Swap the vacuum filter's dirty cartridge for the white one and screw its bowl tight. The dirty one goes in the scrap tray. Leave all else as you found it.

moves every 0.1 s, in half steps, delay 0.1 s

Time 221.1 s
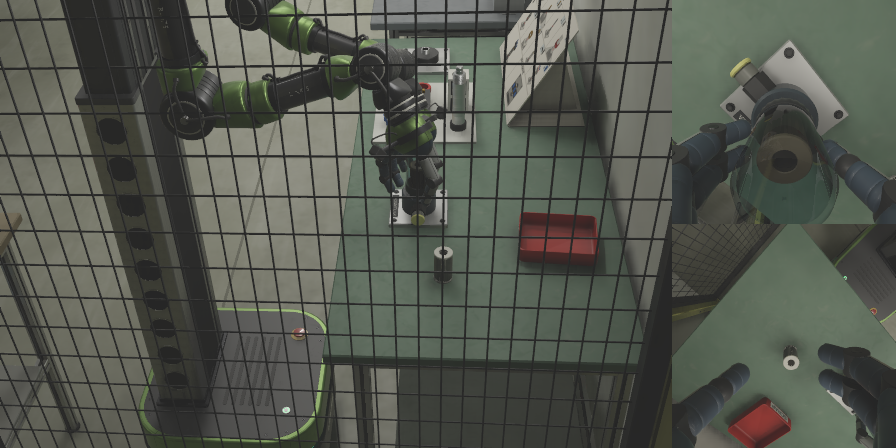C539 R519733566500600499429500570055t500463645i512535646m488535646e423698592 L527777643499600501557501418055t500537645i512465647m488466647e443697695

L500498500497632499500t500500501i500498500
L501496497497640499500t500499500
L501496497497642499500
L499496498498642501500
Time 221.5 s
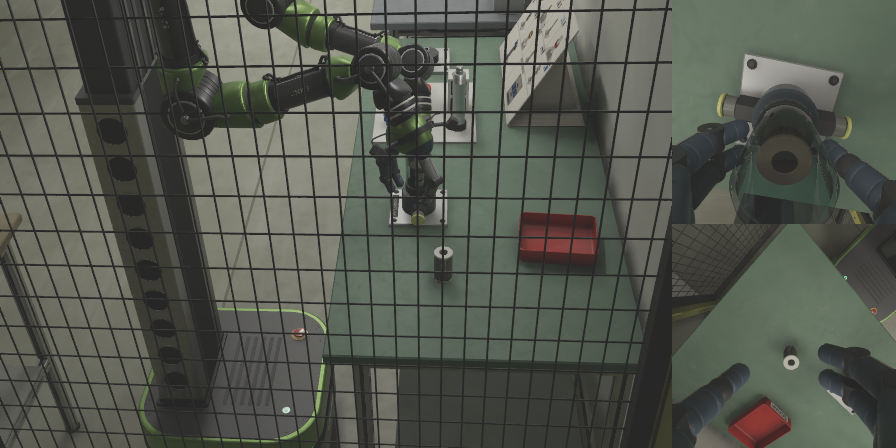C539 R519733566500600499429500570055t500463645i512535646m488535646e423698592 L527777643500600501490501400057t500537645i512464646m488464647e452695693

L498496501499642503500t500501500
L498496501499642503500
L498496501499644503500
L497496499501644502500
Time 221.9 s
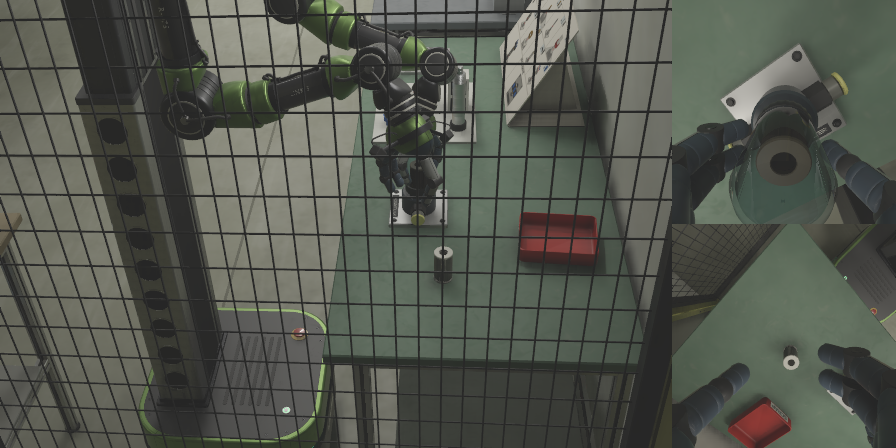C539 R519733566500600499429500570055t500463645i512535646m488535646e423698592 L528777643501600500423501436057t500538645i512464646m488464647e465691687

L497496499501642502500
L496496501503642501500
L496496501503642501500
L497498502504642502500
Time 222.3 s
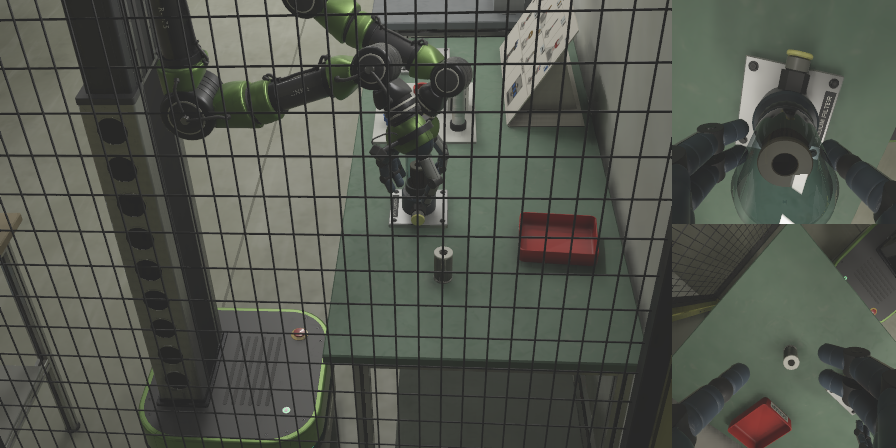C539 R519733566500600499429500570055t500463645i512535646m488535646e423698592 L528777643501600499400502508057t500538645i512464646m488464647e475684679

L496496501504642502500
L497498502503642501500
L497496502503642501500
L497498502502642499500
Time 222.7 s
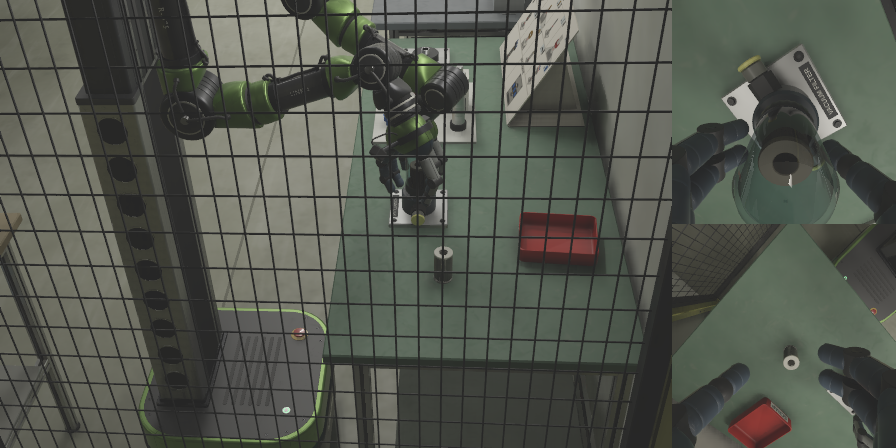C539 R519733565500600499429500570055t500463645i512535646m488535646e423698592 L528777642501600499434501576058t500538645i512464646m488464647e475682673

L497498502503642501500
L497498502502642499500
L497496502502642499500
L497498502502640499500
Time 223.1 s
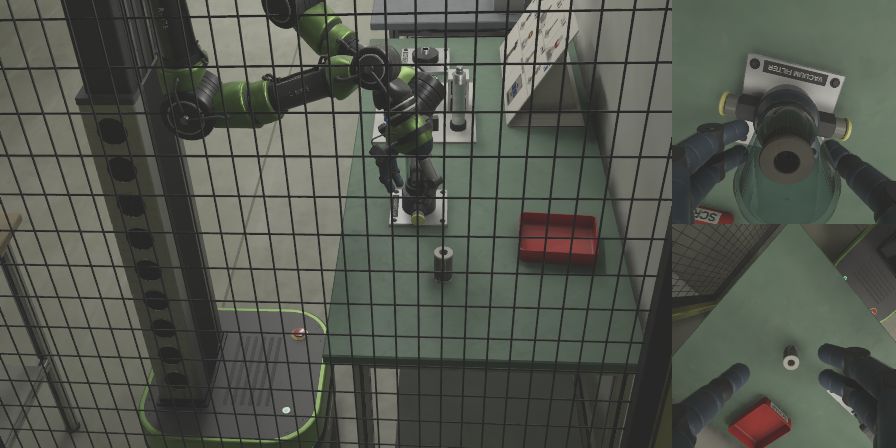C539 R519733565500600500429500570055t500463645i512535646m488535646e423698592 L528777642500600499506501600058t500539645i512464646m488464647e466687675

L497498502502628499500
L498498504502608499500
L498498504501572497500
L497498502501540497500
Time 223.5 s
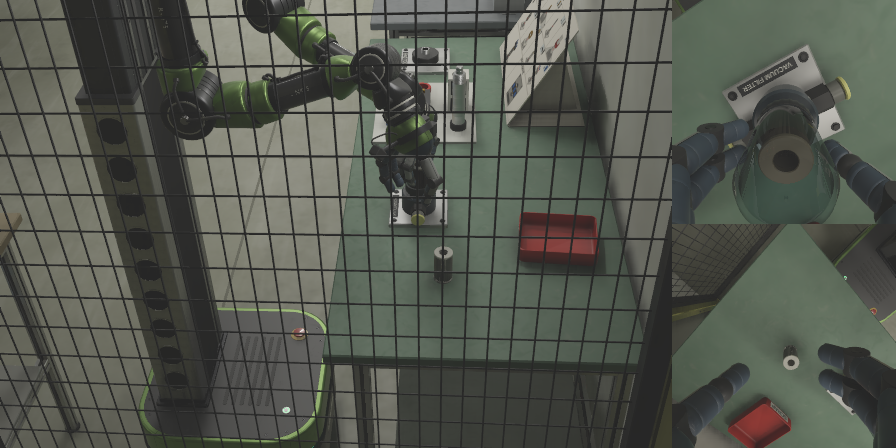C539 R519733566500600500429500570055t500463645i512535646m488535646e423698592 L528777642499600500567501574058t500539645i512464646m488464647e455693682

L498498501
hold
hold
hold
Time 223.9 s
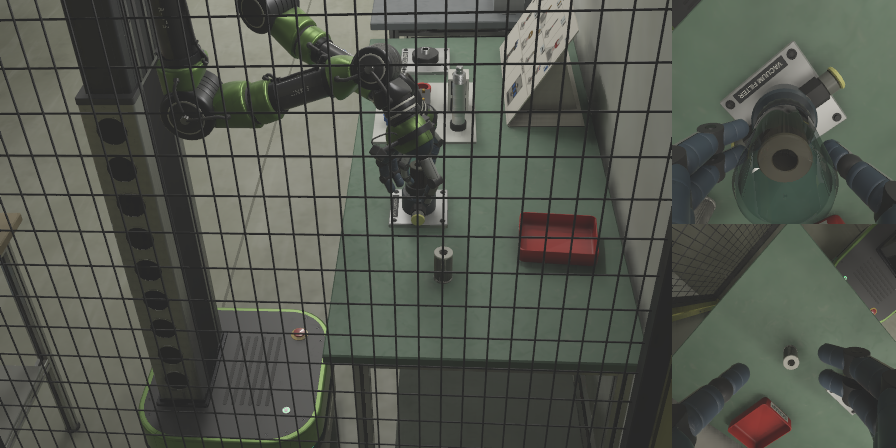C539 R519733565500600500429500570055t500463645i512535646m488535646e423698592 L528777642500600500575500566058t500539645i512464646m488464647e452694684

L497500502t500496500i500504500m500504500
L497500502498498501500t500495500i500505500m500505500
Li500505500m500505500
L498500501500492500500t500501500i500505500m500505500
L498500501500470500500t500501500i500501500m500505500
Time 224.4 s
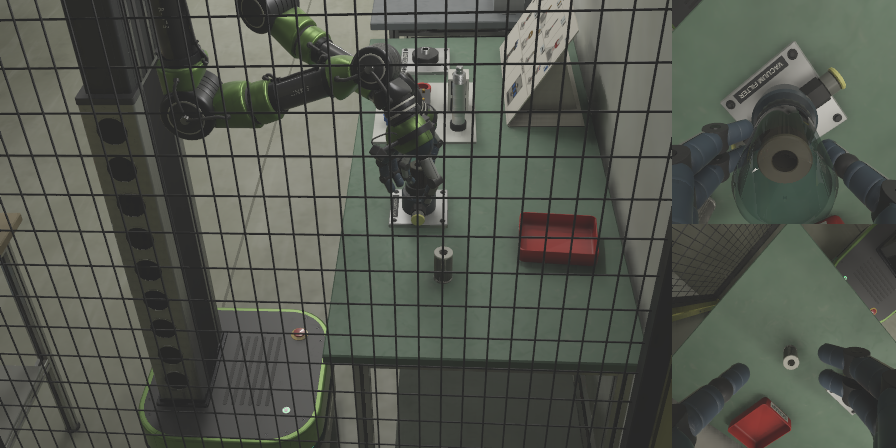C539 R519733566500600499429500570055t500463645i512535646m488535646e423698592 L528777643500600500575501566052t500536645i512467647m488468647e452694684

L498500501500442500500t500494499i500504499m500504499
L498498501500408500500t500479495i500514497m500513497
L500498500500384500500t500467489i500523493m500523493
L498498501500368500500t500464487i500526492m500526492
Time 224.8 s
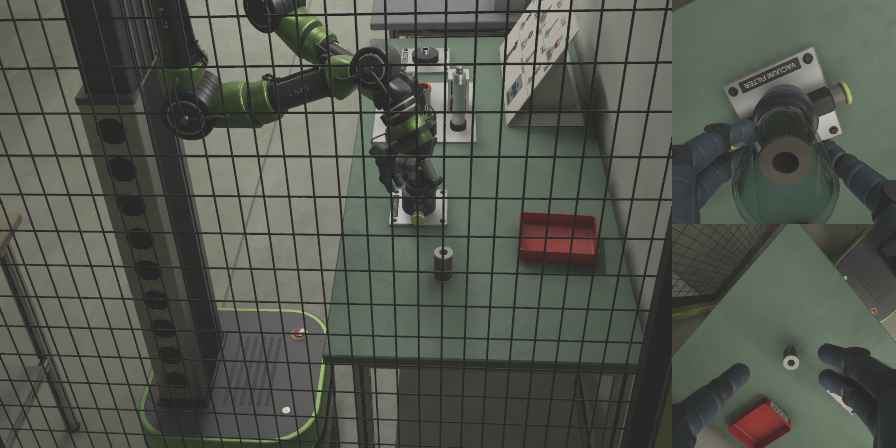C539 R519733566500600499429500570055t500463645i512535646m488535646e423698592 L528777643500600499549501587049t500535645i512469646m488470646e455693681

L498496501500362500500t500464487i500527492m500527492
L497496499501358502500
L497496499501358502500m500527491
L497496499501358502500
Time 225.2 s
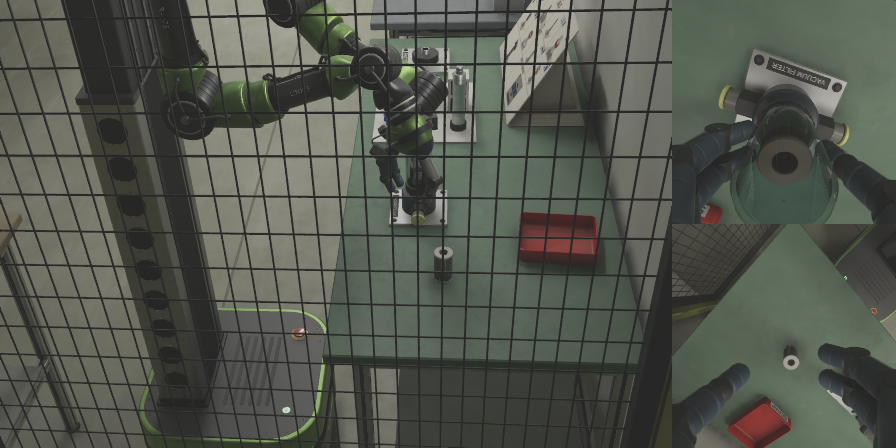C539 R519733566500600499429500570055t500463645i512535646m488535646e423698592 L528777643501600499477502597047t500534644i512470646m488470646e466687675

L497496499501358502500
L497496499499358503500
L497496499499358503500
L497496499499358503500
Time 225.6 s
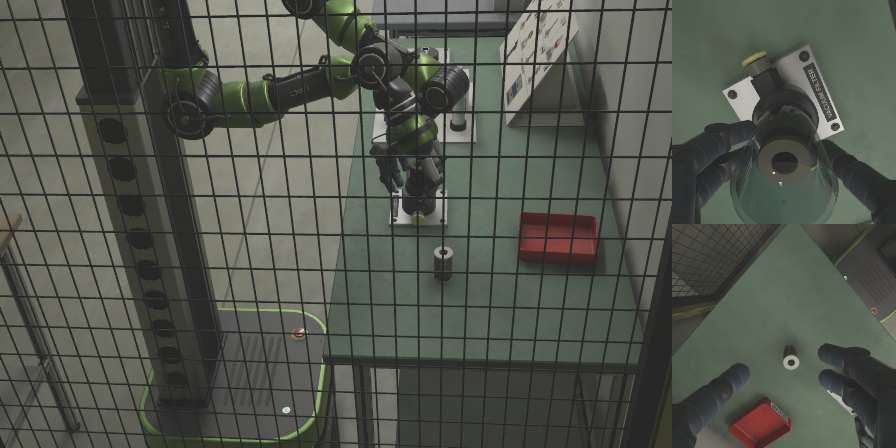C539 R519733566500600499429500570055t500463645i512535646m488535646e423698592 L528777643502600500416501553047t500534644i512470646m488470646e475682674

L497496499499358503500
L497496499498356501500
L497496499498356501500
L497498499498358501500
